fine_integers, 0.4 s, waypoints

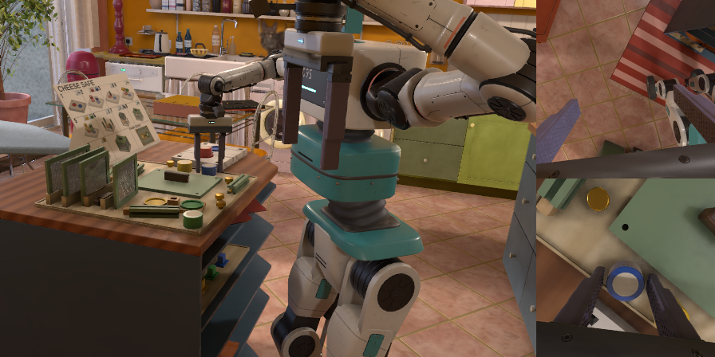R 263 -421 888, 1 0 -100, 100 -7 1, 58. L 310 370 1170, 0 0 -100, 0 -100 0, 128. Base. Camera 618 1008 1356, -34 -88 -32, -94 34 5
26279,-42107,88841,22935,21360,45,5819,31011,36968,117038,31414,21,9,12800,0,0,0

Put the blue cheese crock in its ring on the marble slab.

26276,-42105,89143,22930,21365,57,3719,31003,36952,117012,31415,21,9,12800,0,-2,-3
